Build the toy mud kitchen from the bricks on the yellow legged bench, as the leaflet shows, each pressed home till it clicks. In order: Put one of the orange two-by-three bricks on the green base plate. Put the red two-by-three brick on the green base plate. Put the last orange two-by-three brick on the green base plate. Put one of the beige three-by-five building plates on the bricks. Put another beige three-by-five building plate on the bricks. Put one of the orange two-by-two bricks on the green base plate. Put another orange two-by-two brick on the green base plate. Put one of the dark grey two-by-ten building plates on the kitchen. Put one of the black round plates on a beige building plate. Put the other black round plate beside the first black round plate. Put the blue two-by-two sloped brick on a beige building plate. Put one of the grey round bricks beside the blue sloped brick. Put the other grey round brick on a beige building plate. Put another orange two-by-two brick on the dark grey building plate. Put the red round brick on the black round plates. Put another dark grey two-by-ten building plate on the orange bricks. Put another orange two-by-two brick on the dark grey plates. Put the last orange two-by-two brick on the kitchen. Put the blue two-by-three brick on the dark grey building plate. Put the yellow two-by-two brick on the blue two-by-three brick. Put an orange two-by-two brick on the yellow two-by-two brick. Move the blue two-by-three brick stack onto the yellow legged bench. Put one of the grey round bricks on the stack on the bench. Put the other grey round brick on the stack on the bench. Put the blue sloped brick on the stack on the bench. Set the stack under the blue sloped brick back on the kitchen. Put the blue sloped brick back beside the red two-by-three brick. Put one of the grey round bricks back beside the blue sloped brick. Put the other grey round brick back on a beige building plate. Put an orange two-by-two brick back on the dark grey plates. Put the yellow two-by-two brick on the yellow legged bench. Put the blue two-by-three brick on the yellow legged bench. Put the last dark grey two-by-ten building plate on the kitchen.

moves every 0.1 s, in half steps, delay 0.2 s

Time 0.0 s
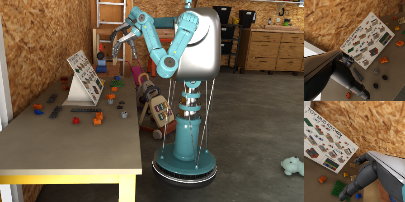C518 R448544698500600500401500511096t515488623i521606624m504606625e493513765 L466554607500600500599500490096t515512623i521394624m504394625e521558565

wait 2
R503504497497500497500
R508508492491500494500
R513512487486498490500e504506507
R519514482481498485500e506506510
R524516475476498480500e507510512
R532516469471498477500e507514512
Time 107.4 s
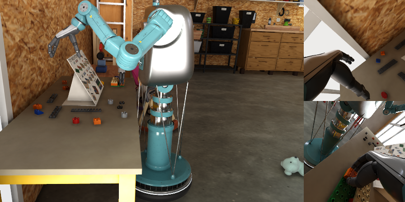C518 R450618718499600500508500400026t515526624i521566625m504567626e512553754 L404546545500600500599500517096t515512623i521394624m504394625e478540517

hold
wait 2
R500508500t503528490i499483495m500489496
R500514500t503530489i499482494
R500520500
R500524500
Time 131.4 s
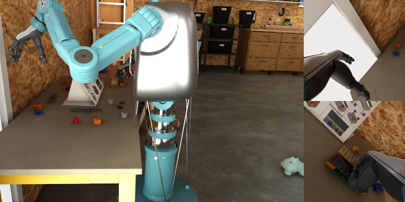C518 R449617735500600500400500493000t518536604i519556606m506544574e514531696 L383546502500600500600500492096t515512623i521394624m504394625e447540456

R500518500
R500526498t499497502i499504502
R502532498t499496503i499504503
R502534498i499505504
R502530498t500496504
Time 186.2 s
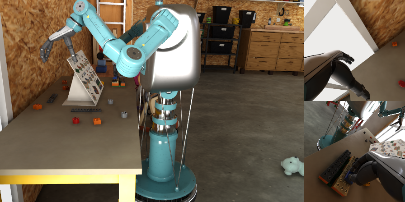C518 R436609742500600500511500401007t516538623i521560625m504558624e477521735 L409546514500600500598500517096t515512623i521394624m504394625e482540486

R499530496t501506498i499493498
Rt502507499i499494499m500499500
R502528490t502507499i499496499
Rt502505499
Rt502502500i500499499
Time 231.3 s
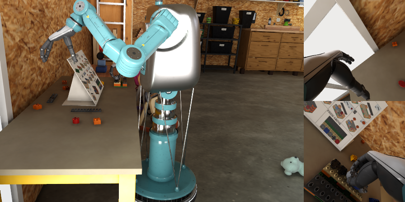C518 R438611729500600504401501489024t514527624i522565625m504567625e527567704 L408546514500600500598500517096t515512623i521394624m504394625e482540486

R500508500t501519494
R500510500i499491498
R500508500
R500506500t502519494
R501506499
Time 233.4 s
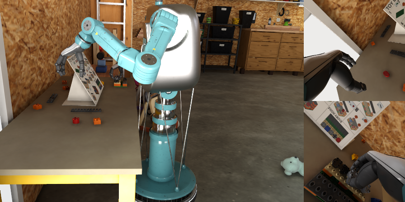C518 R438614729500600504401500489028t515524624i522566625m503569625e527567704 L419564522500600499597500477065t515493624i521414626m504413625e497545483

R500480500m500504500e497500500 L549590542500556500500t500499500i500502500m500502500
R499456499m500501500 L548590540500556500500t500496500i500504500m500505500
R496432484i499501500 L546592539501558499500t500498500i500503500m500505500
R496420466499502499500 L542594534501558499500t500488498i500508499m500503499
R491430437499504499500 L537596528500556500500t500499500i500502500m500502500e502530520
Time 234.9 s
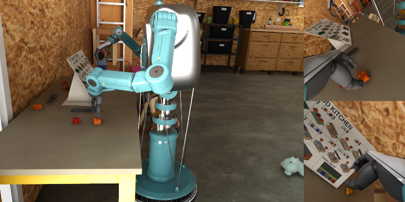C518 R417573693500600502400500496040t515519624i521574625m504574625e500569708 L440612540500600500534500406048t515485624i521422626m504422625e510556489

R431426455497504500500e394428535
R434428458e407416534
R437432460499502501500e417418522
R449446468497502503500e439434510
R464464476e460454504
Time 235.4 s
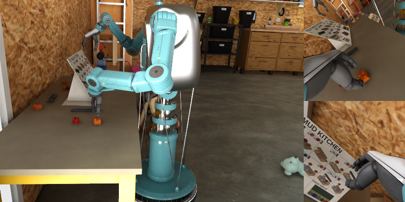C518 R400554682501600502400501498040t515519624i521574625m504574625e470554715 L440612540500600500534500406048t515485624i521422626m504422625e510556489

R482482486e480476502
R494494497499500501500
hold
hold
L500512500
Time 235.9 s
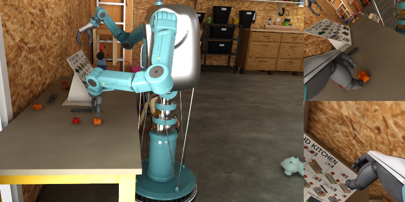C518 R393547678500600500400500500040t515519624i521574625m504574625e460543716 L440612540500600500534500406048t515485624i521422626m504422625e510556489

L501524501
L501532501
L500534500t500497500i500503500m500503500
L500530500t500492500i500509500m500508500
L500520500t500488500i500513500m500512500
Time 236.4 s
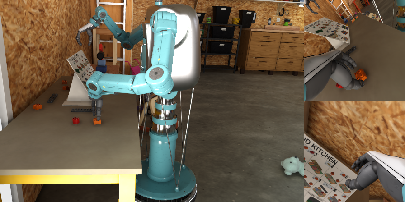C518 R393547678500600500400500499040t515519624i521574625m504574625e461543716 L440617540500600500534500406048t515485624i521422626m504422625e510557490

L500510500t500489500i500513500m500512500
Lt500490500i500506500m500505500
Lt500497499i500504499m500501499
Lt501488497i500509497m500503498
Lt502480493i499514495m500507497
L500498500t502477493i499516495m500508497
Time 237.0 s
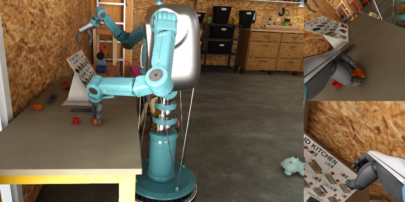C518 R393547678500600500400500499040t515519624i521574625m504574625e461543716 L440621540500600500534500406028t515476625i521433626m504432626e510559491

L500482500t502476493i499517495m500509498
L500462503
L498442518
L494430538m500508497
R500500500 L492432562
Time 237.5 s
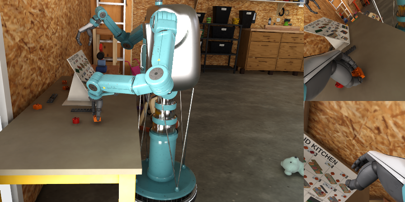C518 R393547678500600500400500499040t515519624i521574625m504574625e461543716 L440616541500600500534500406026t515475624i521435626m504434626e510558490

L489442580
L489452589
L489458594
L490462596
L489466597
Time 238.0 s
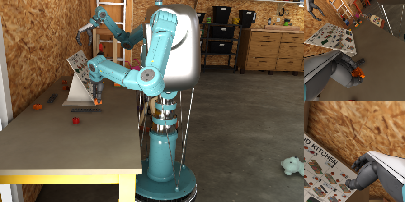C518 R393547678500600500400500499040t515519624i521574625m504574625e460543716 L437600559500600500534500406026t515475624i521435626m504434625e502560494

L489468597e446528571
L489468597e446524577
R500500500 L489468597
L487468596
L489468592
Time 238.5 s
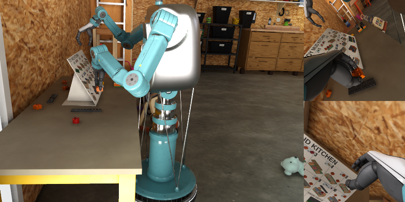C518 R393547678500600500400500499040t515519624i521574625m504574625e461543716 L435591585500600500534500406026t515475624i521435626m504434625e487568511

L491472585
L493478566
L494484546e472492534
L498492524e482492513
hold
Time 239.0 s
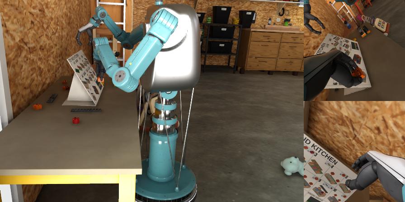C518 R393547678500600500400500499040t515519624i521574625m504574625e461543716 L432584606500600500534500406026t515475624i521435626m504434625e474568529

hold
hold
R500484500e495484507
R500466500e489464515
R500448500e482446519
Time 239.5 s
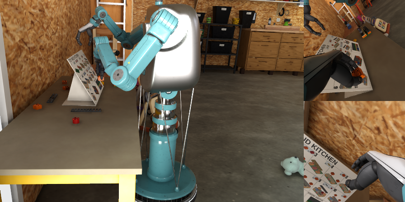C518 R393547678500600500400500499040t515519624i521574625m504574625e461543716 L432584608500600500534500406026t515475624i521435626m504434625e472567531

R500438500e482440519
R500444500e487444515
R500458500e492456512
R500478500 L500500500
hold
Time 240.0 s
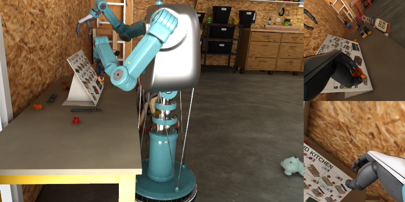C518 R393533678500600500400500500040t515519624i521574625m504574625e457530720 L432584608500600500534500406026t515475624i521435626m504434625e472567531

hold
hold
B500499499
B502494492
B504484480
B507471465
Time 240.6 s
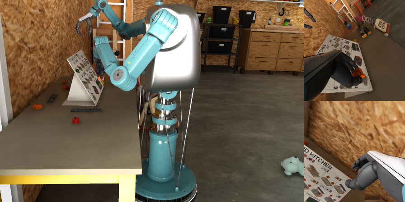C518 R393531678500600500400500500040t515519624i521574625m504574625e456527721 L432584609500600500534500406026t515475624i521435626m504434625e472567531

B509460451
B510451440
B511445433
B512442429
B512441428
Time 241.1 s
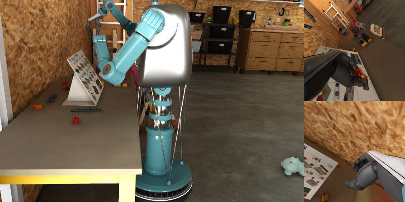C518 R402532719500600500401500517040t515519624i521574625m504574625e469527747 L428584644500600500518500402026t515475624i521435626m504434625e456567556

B511443430
B510448435
B509455443
B508463454
B506474468
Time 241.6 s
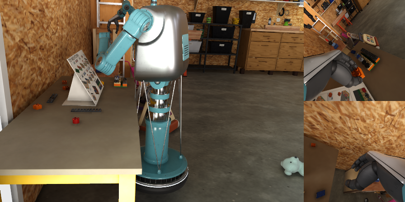C518 R428532778500600500409500542040t515519624i521574625m504574625e501527788 L434584699500600500491500400026t515475624i521435626m504434625e438567607

B504486482
hold
hold
hold
hold
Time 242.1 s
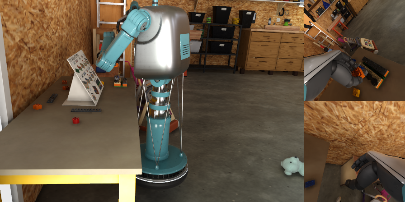C518 R440532795500600500413500549040t515519624i521574625m504574625e516527801 L439584715500600500483500401026t515475624i521435626m504434625e435567629

hold
hold
hold
L506506514500496500500
L515512532500494500500
L523520552500490500500
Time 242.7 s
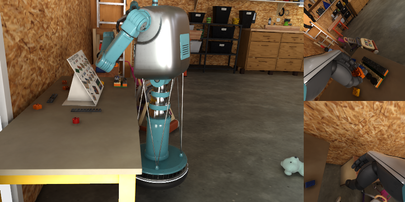C518 R440532795500600500413500549040t515519624i521574625m504574625e516527801 L439584715500600500483500401026t515475624i521435626m504434625e435567628

L529526568502486501500
L534534578500484500500
L537540581499482502500
L536546579501482503500e520492555
L533550574502482501500e500480546
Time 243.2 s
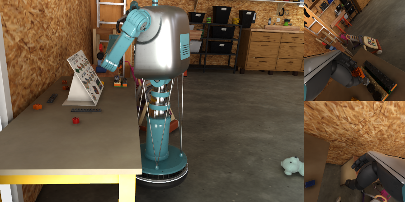C518 R440532795500600500413500549040t515519624i521574625m504574625e516527801 L445590729500600500493500400026t515475624i521435626m504434625e441569640

L527558561502482501500e494478538
L521564547502484501500e497484528
L511552525e498492514
L504534508502496501500e495496503
L498520499e492496498
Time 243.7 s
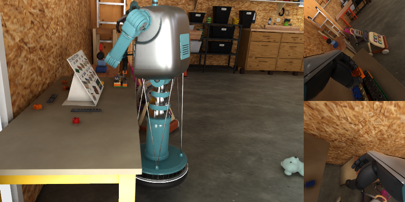C518 R440532795500600500413500549040t515519624i521574625m504574625e516527801 L453604747499600499509500400026t515475624i521435626m504434625e443565652

L498512499e490494499
L499506502e489492501
L500504500e489492501
L500502500e492494499
hold
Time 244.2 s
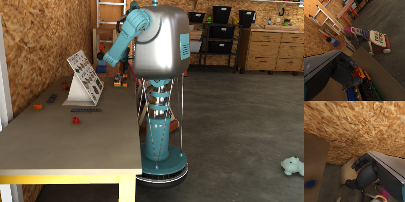C518 R440532795500600500413500549040t515519624i521574625m504574625e516527801 L453609748499600500511500401026t515475624i521435626m504434625e441563653

hold
hold
L500508500
L500514500e494496500
Le489490503
L498504499
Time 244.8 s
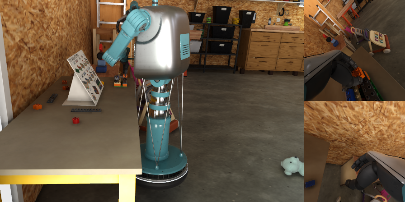C518 R440532795500600500413500549040t515519624i521574625m504574625e516527801 L453610748499600500511500401026t515475624i521435626m504434625e441563653

L498502499e489490503
L500506500e487490502
Le489490503
L500504500
hold
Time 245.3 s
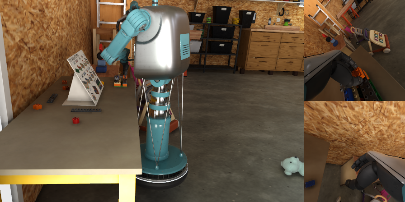C518 R440532795500600500413500549040t515519624i521574625m504574625e516527801 L453612748499600500511500401026t515475624i521435626m504434625e438560653

Le496496501
hold
hold
L500508500t502473491i499518493m501509496
L500514500t503470490i499520493m501510496e495494503
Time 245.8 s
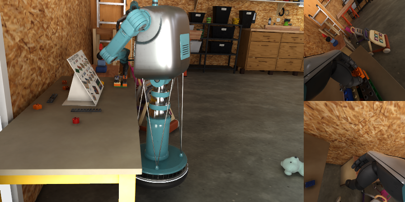C518 R440532795500600500413500549040t515519624i521574625m504574625e516527801 L453612748499600500511501401026t515475624i521435626m504434625e437559654

L501520498t503470489e492492504
L499524497e495494503
hold
Lt503470490
hold
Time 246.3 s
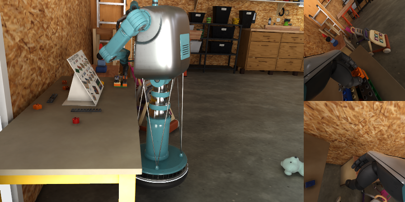C518 R440531794500600500413500549040t515519624i521574625m504574625e516527801 L453613748499600501511501401026t515476624i521436625m504435625e435557654

hold
L501510498t501484496i499510497m500505498
L501502498t500500499i500501500m500501500
L501500498t500501500i500499500m500499500
Lt500501500i500499500m500499500
Lt500501500i500498500m500498500
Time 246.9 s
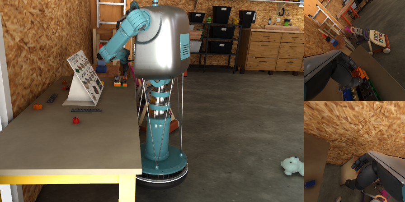C518 R440532795500600500413500549040t515519624i521574625m504574625e516527801 L453613748499600500511500401028t515477624i521435626m504434625e435557654

Lt500502500i500498500m500497500
Lt500505500i500491500m500493500
L498496499t500504500i500493499
L498478499t501501500
L498454499500498500500t501500500i500498500m500497500
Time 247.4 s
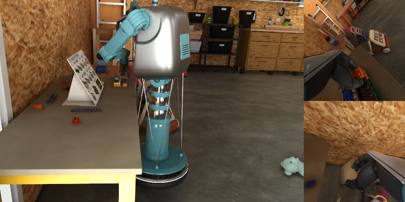C518 R440531795500600500413500549040t515519624i521574625m504574625e516527801 L453613748499600500511500401038t514481624i521428626m504428625e435557654

L495426494500496500500t500503500i500496500m500496500e471474499
L490406484500492500500e453452497
L483398474500490500500e448446492
L480398464498490499500e455454484
L475398459499490497500e461460479
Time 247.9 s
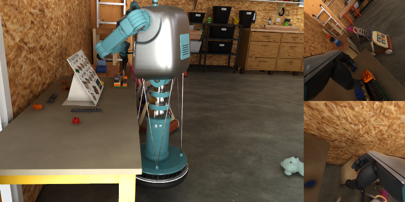C518 R440531795500600500413500549040t515519624i521574625m504574625e516527801 L451596746499600501515501401047t515484624i521422625m504422625e429551654

L472400455498488499500e461460477
L469404452498488499500e464460476
L468406448498490499500e465458472
L464412442500490500500
L460418435500488500500
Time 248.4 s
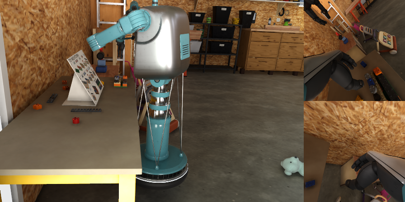C518 R440532795500600500413500549040t515519624i521574625m504574625e516527801 L444570734499600500525501403048t515485624i521422625m504422625e418540648

L454430427498488499500
L450440419498490499500
L446456412498490499500
L443466408498488499500
L442480406498488499500
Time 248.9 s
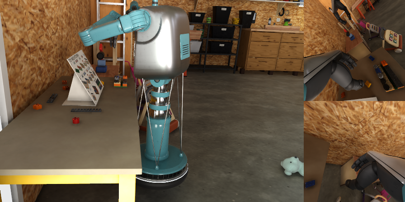C518 R440532795500600500413500549040t515519624i521574625m504574625e516527801 L433551715499600501534501406048t515485624i521422625m504422625e409532635

L440490405498488499500
L441496403498490499500
L441498403498490499500
L442500404500488500500
L442502404500488500500
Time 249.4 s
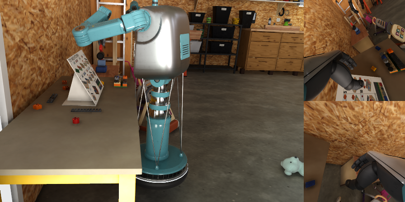C518 R440532795500600500413500549040t515519624i521574625m504574625e516527801 L417547690499600500543501410048t515485624i521422625m504422625e408529607

L441502403498488499500
L441500403498490499500
L442500406500490500500
L442500404500488500500
L441500403500488500500
